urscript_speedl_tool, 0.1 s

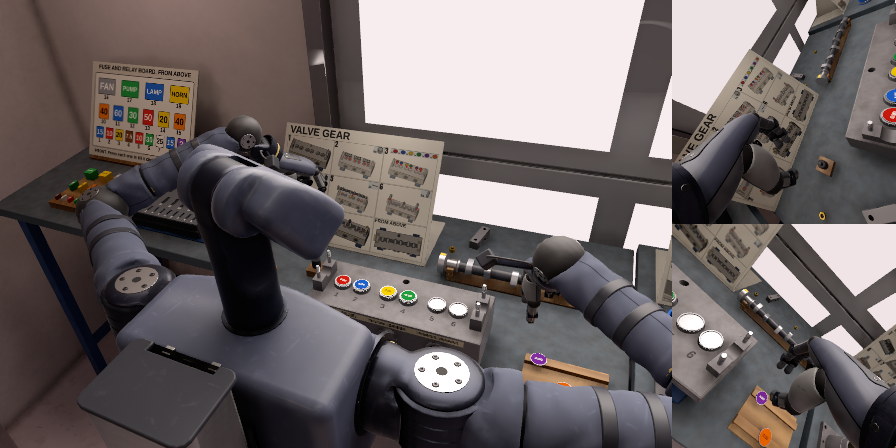R 293 724 719, 0 100 0, 26 0 97, 33, tips 15 23 125, 24 70 126, 7 71 126, -10 41 66, -21 39 60. L -125 672 1032, 0 100 0, -90 0 -43, 40, tips 14 -19 124, 24 -75 125, 6 -74 125, -10 -40 66, -21 -39 60. Base. Camera 874, -5 58 81, 100 8 0

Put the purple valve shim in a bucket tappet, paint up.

speedl(in_tool([-0.083, -0.012, 0.200, 0.00, 0.01, -0.05]), a=5) # right
rq_move(167) # right
set_thumb([0.000, 0.000, 0.000]) # right
set_index([0.000, 0.000, 0.000]) # right
set_middle([0.000, 0.000, 0.000]) # right
set_ring([0.000, 0.000, 0.000]) # right
set_little([0.000, 0.000, 0.000]) # right
speedl(in_tool([0.000, 0.000, 0.000, 0.00, 0.00, 0.00]), a=5) # left
rq_move(148) # left
set_thumb([0.000, 0.000, 0.000]) # left
set_index([0.000, 0.000, 0.000]) # left
set_middle([0.000, 0.000, 0.000]) # left
set_ring([0.000, 0.000, 0.000]) # left
set_little([0.000, 0.000, 0.000]) # left
set_base([0.000, 0.000, 0.00])
